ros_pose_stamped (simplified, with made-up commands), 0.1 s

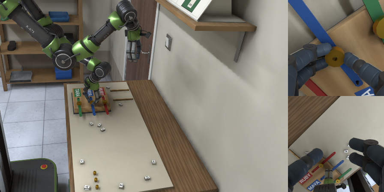R 664 -276 438, 10 -14 -99, -60 -80 5, 36, tips 0 -27 145, 12 26 146, -12 26 146. L 479 -71 75, 0 -1 -100, -77 64 -1, 16, tips 0 17 144, 12 -15 145, -12 -17 146. Base. Camera 322 -1465 957, 28 82 -51, 96 -27 10
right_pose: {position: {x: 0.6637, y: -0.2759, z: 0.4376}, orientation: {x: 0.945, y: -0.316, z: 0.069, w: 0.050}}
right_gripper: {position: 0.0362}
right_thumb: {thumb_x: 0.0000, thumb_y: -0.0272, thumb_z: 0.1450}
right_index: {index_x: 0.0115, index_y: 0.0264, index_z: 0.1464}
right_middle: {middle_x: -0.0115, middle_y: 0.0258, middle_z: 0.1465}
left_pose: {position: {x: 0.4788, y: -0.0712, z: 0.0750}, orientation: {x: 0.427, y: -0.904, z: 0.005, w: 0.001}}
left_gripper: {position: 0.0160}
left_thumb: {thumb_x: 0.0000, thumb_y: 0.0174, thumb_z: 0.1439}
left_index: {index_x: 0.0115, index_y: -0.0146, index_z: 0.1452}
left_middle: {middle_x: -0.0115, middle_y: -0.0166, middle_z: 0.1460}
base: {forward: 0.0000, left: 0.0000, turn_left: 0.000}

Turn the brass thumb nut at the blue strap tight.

right_pose: {position: {x: 0.6638, y: -0.2759, z: 0.4376}, orientation: {x: 0.945, y: -0.316, z: 0.069, w: 0.050}}
right_gripper: {position: 0.0363}
right_thumb: {thumb_x: 0.0000, thumb_y: -0.0273, thumb_z: 0.1450}
right_index: {index_x: 0.0115, index_y: 0.0263, index_z: 0.1465}
right_middle: {middle_x: -0.0115, middle_y: 0.0255, middle_z: 0.1464}
left_pose: {position: {x: 0.4800, y: -0.0693, z: 0.0760}, orientation: {x: 0.135, y: -0.991, z: 0.002, w: 0.000}}
left_gripper: {position: 0.0010}
left_thumb: {thumb_x: 0.0000, thumb_y: -0.0050, thumb_z: 0.1334}
left_index: {index_x: 0.0115, index_y: 0.0003, index_z: 0.1390}
left_middle: {middle_x: -0.0115, middle_y: 0.0021, middle_z: 0.1386}
base: {forward: 0.0000, left: -0.0001, turn_left: 0.000}
